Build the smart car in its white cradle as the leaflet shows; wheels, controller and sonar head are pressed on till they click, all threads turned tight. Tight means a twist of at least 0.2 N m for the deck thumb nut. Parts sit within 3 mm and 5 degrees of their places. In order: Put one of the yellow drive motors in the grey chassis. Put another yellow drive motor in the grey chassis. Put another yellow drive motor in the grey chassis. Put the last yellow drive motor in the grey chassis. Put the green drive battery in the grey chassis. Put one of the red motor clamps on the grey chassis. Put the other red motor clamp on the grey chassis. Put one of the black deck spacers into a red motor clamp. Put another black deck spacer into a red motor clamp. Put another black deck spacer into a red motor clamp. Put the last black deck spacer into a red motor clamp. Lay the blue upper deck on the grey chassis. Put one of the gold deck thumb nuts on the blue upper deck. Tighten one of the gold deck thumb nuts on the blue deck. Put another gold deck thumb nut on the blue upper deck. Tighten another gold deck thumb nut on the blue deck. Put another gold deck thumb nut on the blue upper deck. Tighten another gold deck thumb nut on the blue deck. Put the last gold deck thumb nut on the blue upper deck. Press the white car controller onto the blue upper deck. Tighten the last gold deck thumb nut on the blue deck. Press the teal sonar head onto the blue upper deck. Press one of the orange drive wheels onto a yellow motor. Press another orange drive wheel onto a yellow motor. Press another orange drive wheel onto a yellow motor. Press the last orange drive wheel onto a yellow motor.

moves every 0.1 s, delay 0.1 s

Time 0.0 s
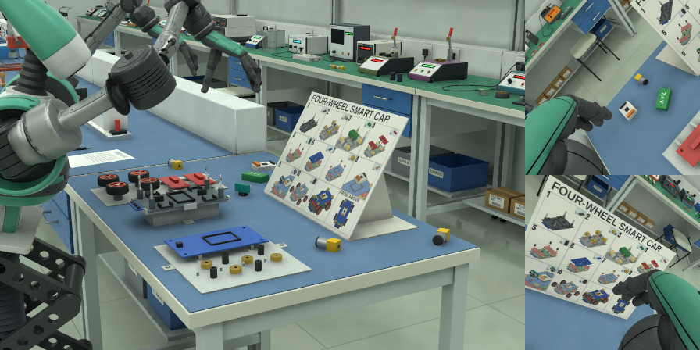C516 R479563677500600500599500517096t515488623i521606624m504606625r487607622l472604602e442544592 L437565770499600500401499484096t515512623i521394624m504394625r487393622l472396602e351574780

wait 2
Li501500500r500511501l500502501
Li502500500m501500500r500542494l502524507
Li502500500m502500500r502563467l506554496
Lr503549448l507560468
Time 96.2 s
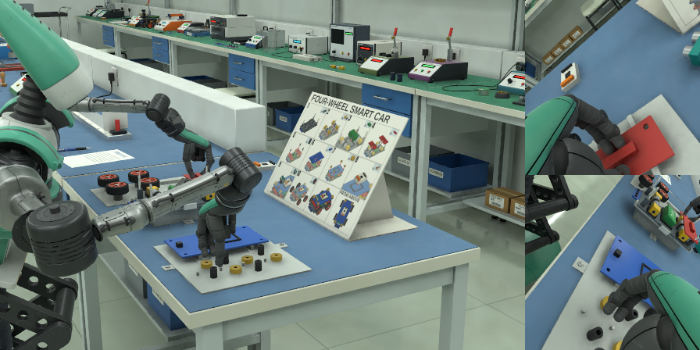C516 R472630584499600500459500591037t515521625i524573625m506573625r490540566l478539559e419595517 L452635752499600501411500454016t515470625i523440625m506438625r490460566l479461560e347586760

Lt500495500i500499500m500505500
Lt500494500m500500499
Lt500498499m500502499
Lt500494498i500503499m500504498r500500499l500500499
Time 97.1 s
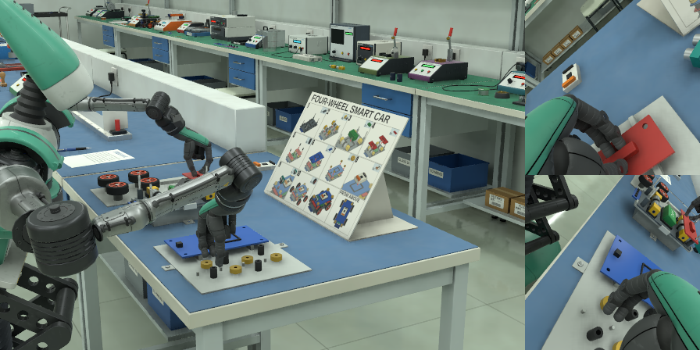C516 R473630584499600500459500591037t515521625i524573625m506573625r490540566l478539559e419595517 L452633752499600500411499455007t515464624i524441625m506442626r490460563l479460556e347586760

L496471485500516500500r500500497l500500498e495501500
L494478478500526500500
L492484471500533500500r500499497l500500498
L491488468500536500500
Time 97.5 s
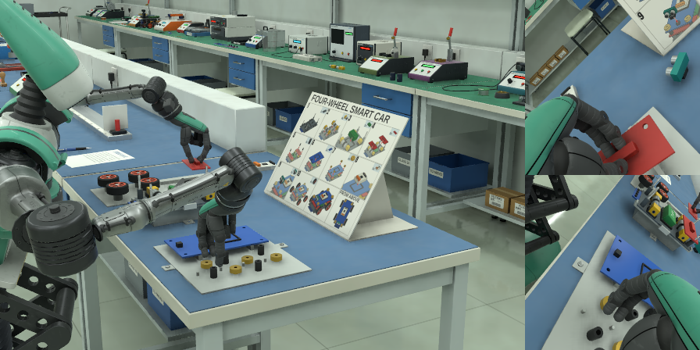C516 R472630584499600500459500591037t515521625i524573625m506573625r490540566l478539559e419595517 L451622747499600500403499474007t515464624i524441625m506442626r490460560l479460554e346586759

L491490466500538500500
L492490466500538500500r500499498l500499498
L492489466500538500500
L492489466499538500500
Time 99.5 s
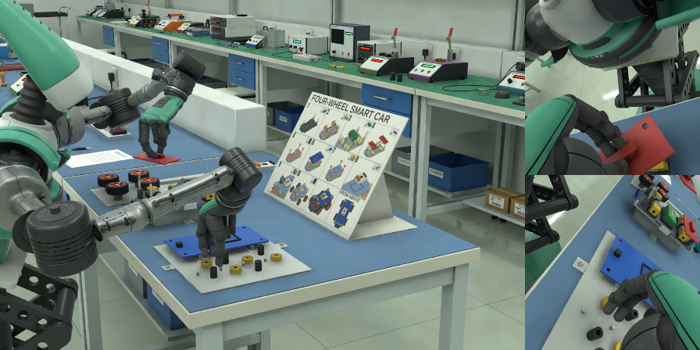C516 R473630584499600500458500591037t515521625i524573625m506573625r490540566l478539559e419595517 L434601680500600499571500570007t515464624i524441625m506442626r490458556l478459551e403587748

L495511483500519501500
L498519491500510501500
L499521497500504500500
L499516499
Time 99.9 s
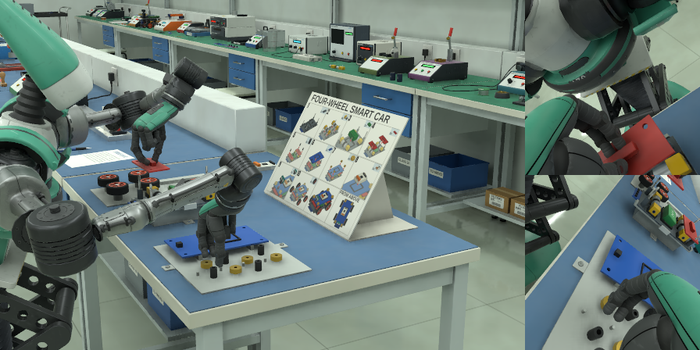C516 R473630583499600500459500591037t515521625i524573625m506573625r490540566l478539559e419595517 L432605672499600500589501546007t515464624i524441625m506442626r490458556l478459551e411588741

L499508500
L500502500
hold
hold
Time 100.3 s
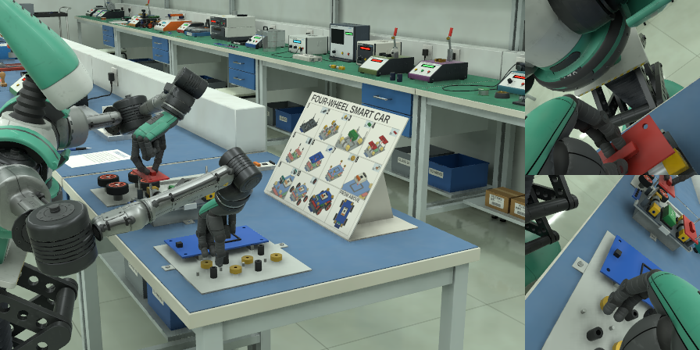C516 R472630584499600500459500591037t515521625i524573625m506573625r490540566l478539559e419595517 L432609672500600500589501545007t515464624i524441625m506442626r490458556l478459551e411590741

hold
R499506501500499500500t500507499i500496500m500495500 L500501500499502501500t500487495r500499500
R498512502 L501502499499504501500
R498516503i500496500m500495500 L501504499
R499515501t500503500i500496500m500495500 L500504499500502500500
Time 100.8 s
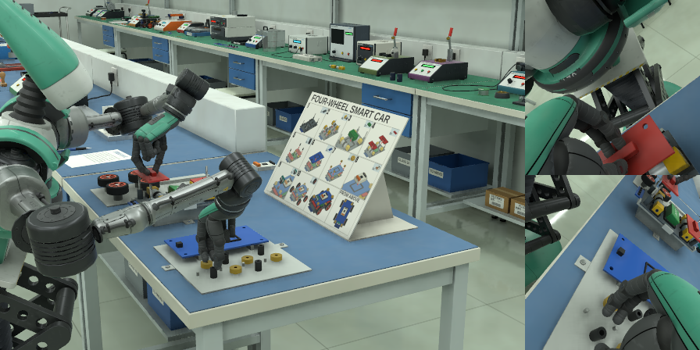C516 R472633584499600500458500591027t515527624i524569625m506569625r490540566l478539559e419596517 L432610672499600499591502542007t515464624i524441625m506442626r490457556l478459551e412591740

R500511500t500502500i500496500m500495500 L499504500
R500507500t500503500i500496500m500495500 L500503500
Rt500503500i500496500m500495500 L500504500
Rt500503500i500496500m500495500 L500504500
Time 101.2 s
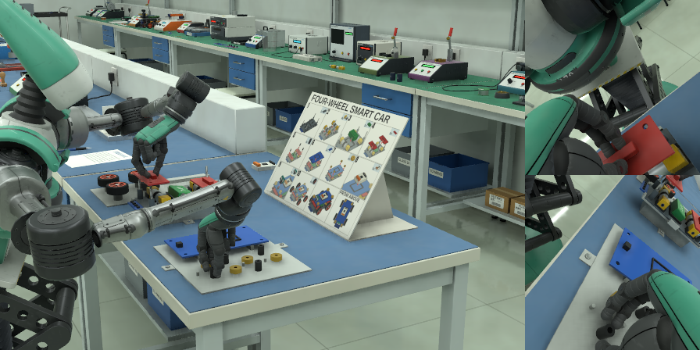C516 R472637584499600500458500591019t515530624i524564625m506562625r490540566l478539559e418597517 L432611671499600499591502541007t515464624i524441625m506442626r490457556l478459551e412592740

Rt500503500i500495500m500495500 Lt500488496
Rt500503500i500495500m500495500
Rt500503500i500495500m500495500
Rt500504500i500495500m500495500
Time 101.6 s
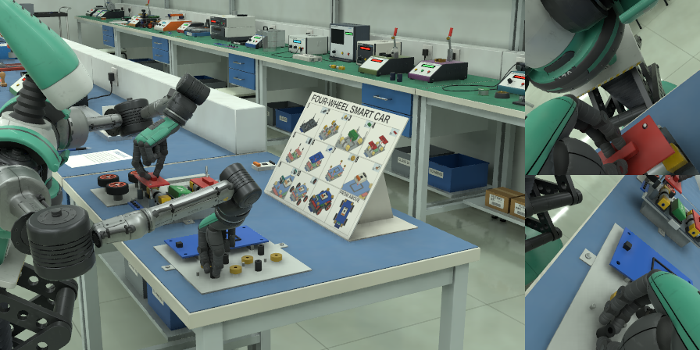C516 R472637584499600500458500591009t515533624i524558625m506556626r490540566l478539559e418597517 L432612671499600499591502541007t515464624i524441625m506442626r490457556l478459551e412592740

Rt500499500i500495500m500499500
hold
R500498500t500506498i499498499m500497498
R500495500t501512496i499498498m500494497r500500497l501500498
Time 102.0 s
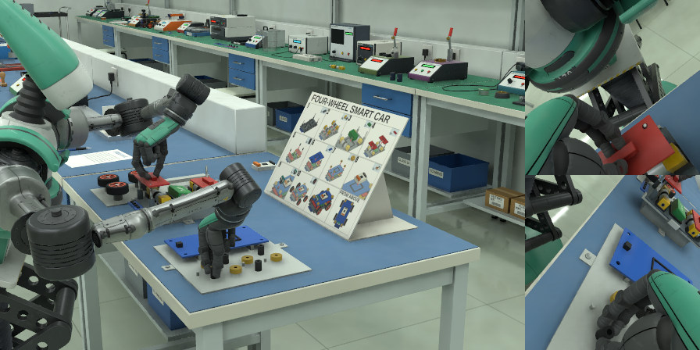C516 R472637584499600500458500591008t515532624i524554626m506555626r490540566l478539559e418597517 L432612671499600499591502541007t515464624i524441625m506442626r490457556l478459551e412592740

R499490500t501512497m500495498
R498486501t501509498i499496499r500500497l501501497
R495481508r500500497
R491476517t500508498i499495498l501500498
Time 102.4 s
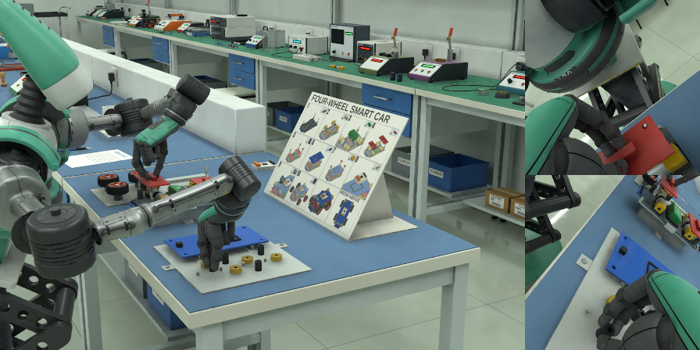C516 R472633585499600500458500591005t516535624i524556626m506554626r490540563l479540556e418596517 L432612671499600499591502541007t515464624i524442625m506442626r490457556l478459551e412592740

R485469529r500500497l500500498
R479464538
R476461544r500501497l500500498e517491512
R475463544 Le500497500
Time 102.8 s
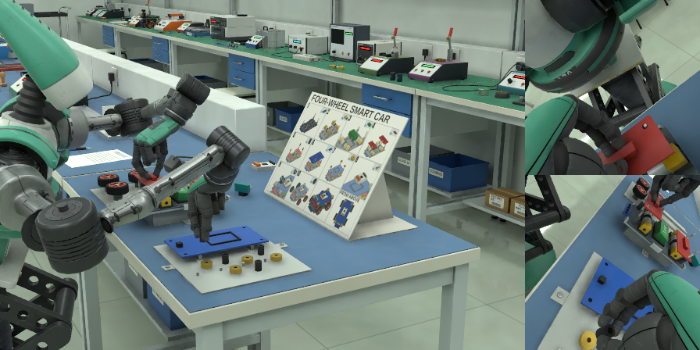C516 R466620597499600500458500591005t515534624i524555625m506554626r490540560l479540554e422595520 L432612671498600499591502541007t515464624i524441625m506442626r490457556l478459551e412592740

R478472539t501510497m499494497r500501498l500501498
R483482531t501512497r500501498
R490494518t501512496i499495498
R495501508m500494497r500501499l500501499 L500500500
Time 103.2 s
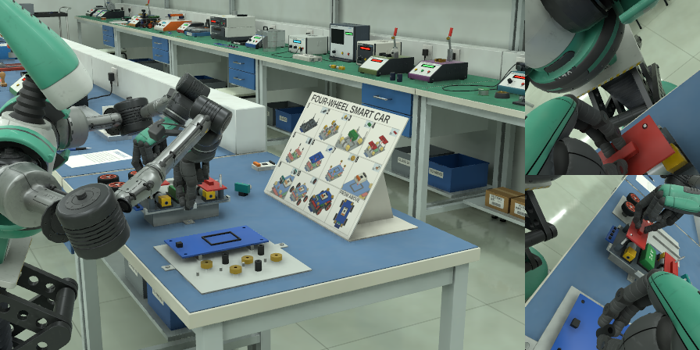C516 R458610612499600499458501591004t516535624i524555625m506553625r490541557l478541552e429591525 L432612672499600499591502541007t515464624i524442625m506442626r490457556l478459551e412591740

Rr500502499
Rt500507498i499496499m500495498
R500500500
hold
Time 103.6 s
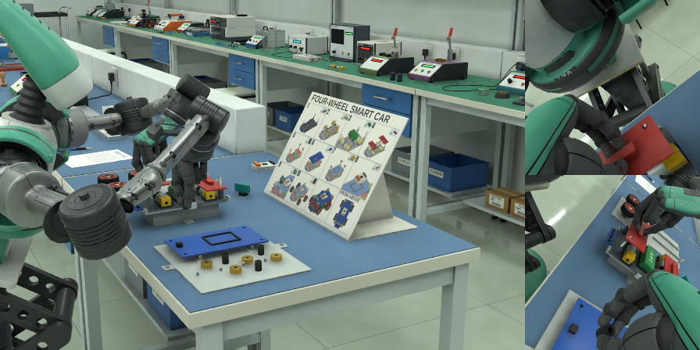C516 R457611613499600500458500591005t516535624i524556625m506554626r490543556l478542551e430592526 L432612672499600499591502541007t515464624i524441625m506442626r490457556l478459551e412592741

hold
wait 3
L499500501
hold
hold
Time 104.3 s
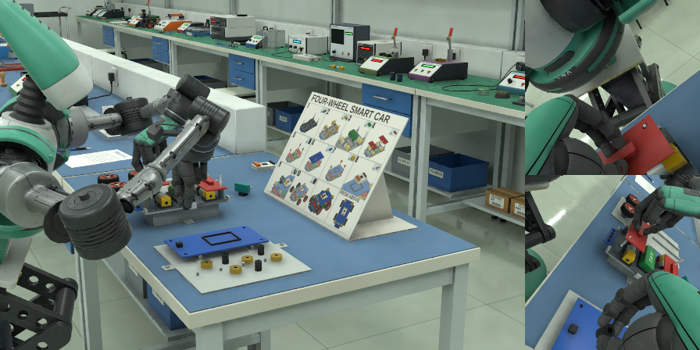C516 R457611613499600500458500591005t516535624i524555625m506553626r490543556l478542551e430592526 L432612672499600499591502541007t515464624i524442625m506442626r490457556l478459551e411592741

hold
L500502500
L500506500500500501500
L499511500
L499513500
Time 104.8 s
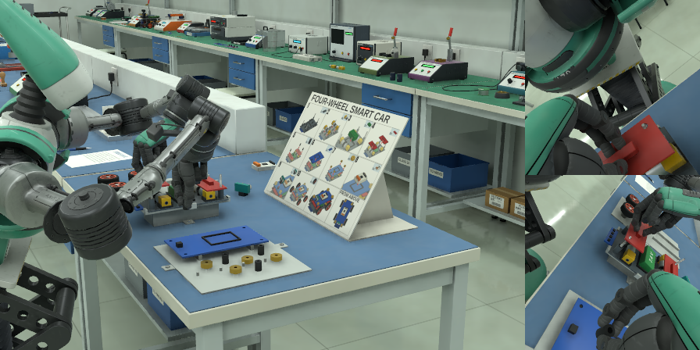C516 R457611613499600500458500591005t516535624i524555625m506553626r490543556l478542551e430592526 L432614672498600499591502541007t515464624i524442625m506442626r490457556l478459551e411592741

L499513500
L500511500
L500508500
L500504500
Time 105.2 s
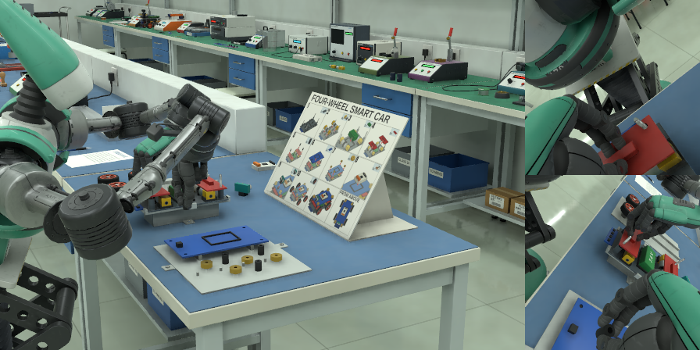C516 R457611613499600500458500591005t516535624i524555625m506553626r490543556l478542551e430592526 L432618672498600499591503541007t515464624i524441625m506443626r490457556l478459551e410595741

L500502500
hold
hold
R500500500 Lt499491497i499504498m500505497
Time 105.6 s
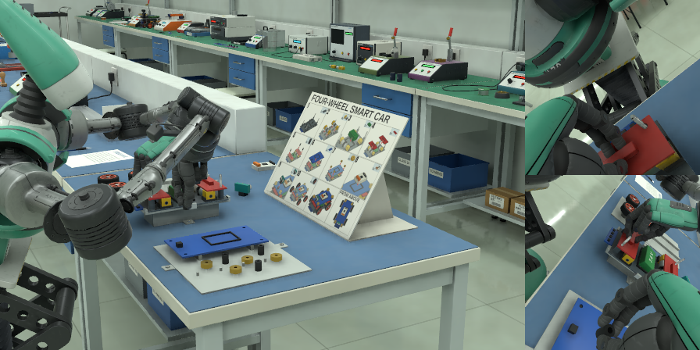C516 R457611613499600500458500591005t516535624i524555625m506553626r490543556l478542551e430592526 L432620672498600499591503541007t515465624i524442625m506443625r490457556l478459551e410595741

Lt500497499i500501499m500502499
L499500500500501500500t500501500i500499500m500499500
L499499500t500501500i500499500m500499500
L499494500t500502500i500498500m500498500
L500487500t500502500i500497500m500497500
L500477500500499500500t500505500i500494500m500493500r500501501l500501501e503488499
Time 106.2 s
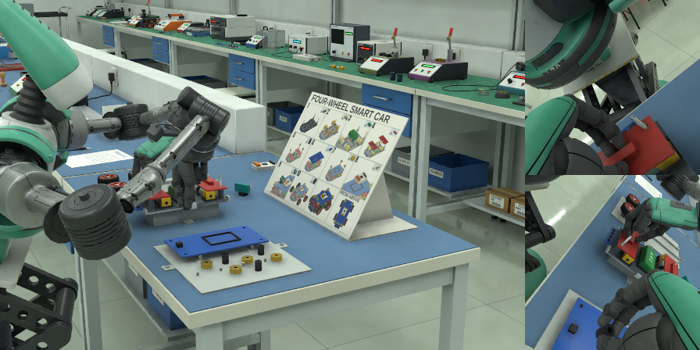C516 R457611613499600500458500591005t516535624i524555625m506553626r490543556l478542551e430592526 L432619672498600499592503540011t515467624i524440625m506441626r490457556l478459551e411595741

L500469500500498500500t500510500i500489501m500489500r500502504l501502503e503484498
L502469502501492501500t500515500i500485501m500485500l501501505e500485501
L505474503501485501500t500517500i500483500m500484500r500501507l500501503e496487503
L508486504502476502500t500518500i500483500m500483500l500500502e490492509
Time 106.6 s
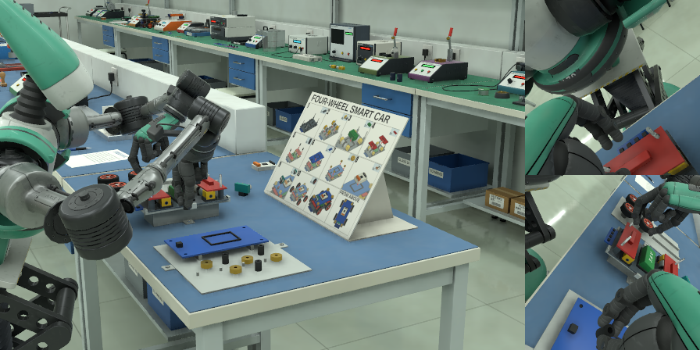C516 R457611613499600500458500591005t516535624i524555625m506553626r490543556l478542551e430592526 L432609672498600499590503544033t515477624i524428626m506429626r490459559l479460554e411590741

L511491505503470501500t500518500i500483500m500483500r500500504l500500502
L512497506503467502500t500518500i500483500m500483500r500500502
L512497506502466502500i500490500l500500502
L512498506502465502500
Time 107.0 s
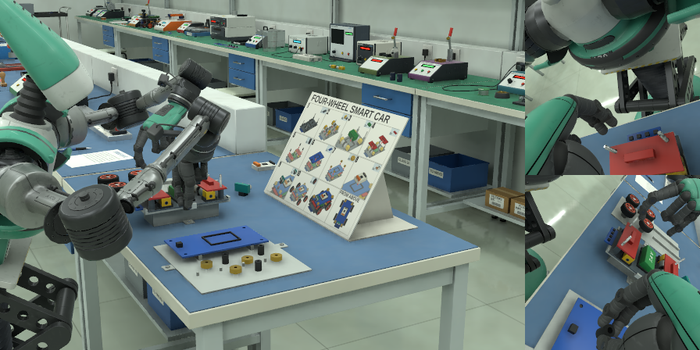C516 R457611613499600500458500591005t516535624i524555625m506553626r490543556l478542551e430592526 L436604674495600501567502575079t515500625i524405626m506406626r490460565l478461557e407587745

L512498506502465503500l500500502e478494514
L512497506502465503500
L512498506501465503500l501500501
L512498507501465503500
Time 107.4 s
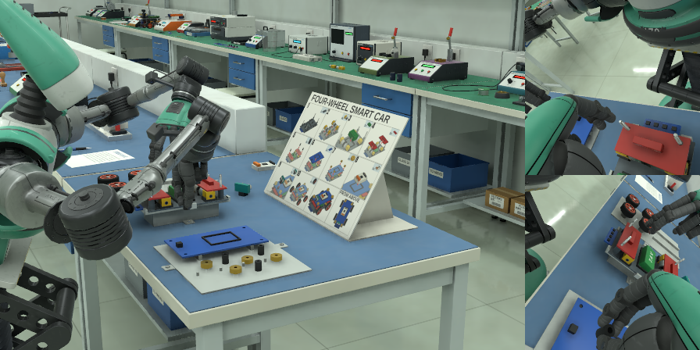C516 R457611613499600500458500591005t516535624i524555625m506553626r490543556l478542551e430592526 L441604677490600501524502597090t515506624i524401626m506401626r490460566l478461559e399586750

L512498507500466503500
L512500507500467503500
L510503506500470503500
L507511505500478502500
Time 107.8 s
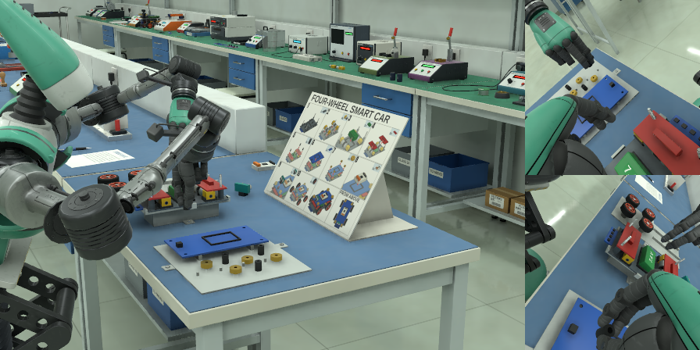C516 R457611613499600500458500591005t516535624i524555625m506553626r490543556l478542551e430592526 L446603679486599496476501597090t515506624i524401626m506401626r490460566l479461559e391585755

L504519503500486501500
Rt499508497 L502526501e491504503
L501527500
L500522500500500500500
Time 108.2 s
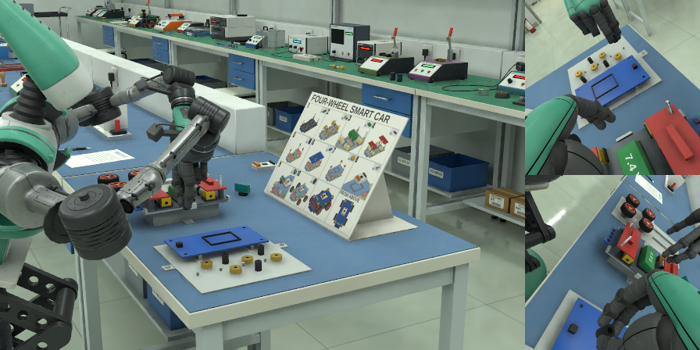C516 R457611613499600500458500591005t515535624i524555625m506553626r490543556l478542551e430592526 L448610681485599493455500589090t515506624i524401626m506401626r490460566l479461559e386587757

L499515500
L500507500
hold
Rt500509498m500494497
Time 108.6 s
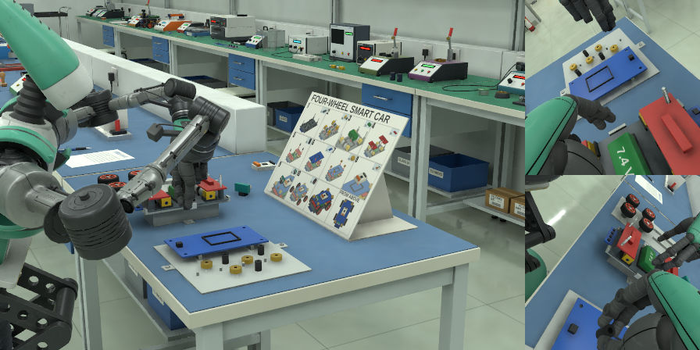C516 R457611613499600500458500591005t515535624i524555625m506554626r490543556l478542551e430592526 L448617681485599493455500589090t515506624i524401626m506401626r490460566l479461559e384588757

hold
hold
Rt500510497i499496498 L499503499t500496500i500504500m500504500
Rt500511497 L499507499
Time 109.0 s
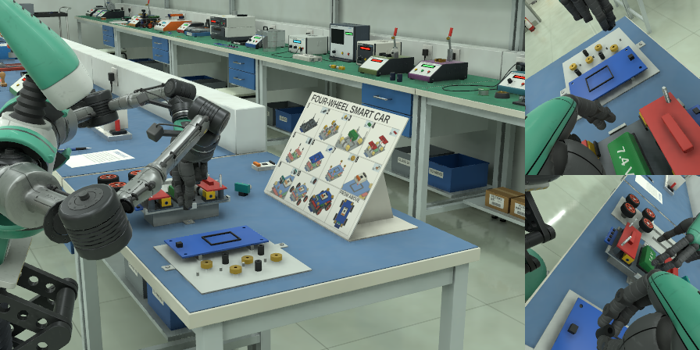C516 R457611613499600500458500591005t515534624i524555625m506553626r490543556l478542551e430592526 L449617681485599493455500589090t515506624i524401626m506401626r490460566l479461559e384588757

L499511500500500499500t500499500i500499500m500499500
L500513500t500495501i500501500m500502500
Rm499493496 L500513500t500499500i500501500m500501500
Rt501511496i499495498 L499512499t500497500i499500500
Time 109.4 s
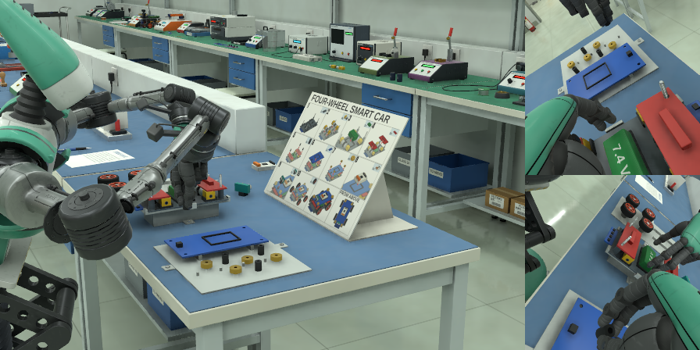C516 R457611613499600500458500591005t515535624i524555625m506554626r490543556l478542551e430592526 L448621680486599493455500589084t515502625i524403626m506403626r490460566l479461559e383590758

Rt501512496 L499508499t500493500i500502500m500503499r500500498l500500498
L500506500t500487501i500505501m500506500r500500497
Lt500503500i500501500m500499500r500500501l500500501
L500501500t500508499i500498499
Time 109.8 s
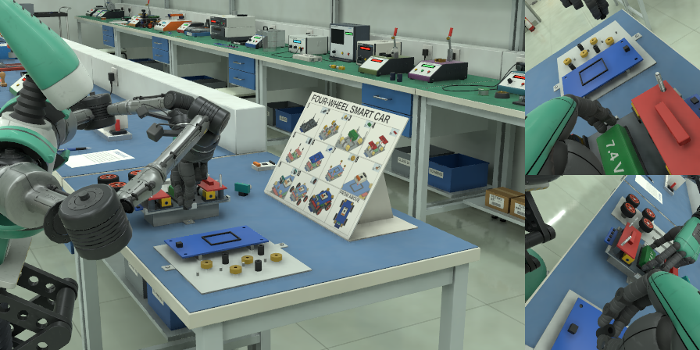C516 R457611613499600500458500591004t515535624i524555625m506553625r490543556l478542551e430592526 L448625680486599493455500589073t515495625i523406626m506408625r490460564l479461558e383591758

Lt500509499
Lt500503499
hold
Lt500495500i500505500m500505500
